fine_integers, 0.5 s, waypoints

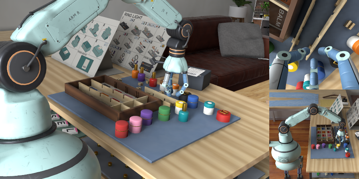R 3 -631 61, 0 -1 -100, 4 -100 1, 22, tips 0 -19 146, 17 10 146, -17 9 147. Base. Camera -789 271 518, 70 -62 -36, -64 -76 6
339,-63121,6080,31301,702,-37,2242,0,-1911,14644,1671,951,14630,-1681,944,14665,0,0,0

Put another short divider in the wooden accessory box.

327,-63118,4422,31288,737,-46,1213,0,-1411,14644,1271,750,14630,-1181,744,14665,6,15,-1
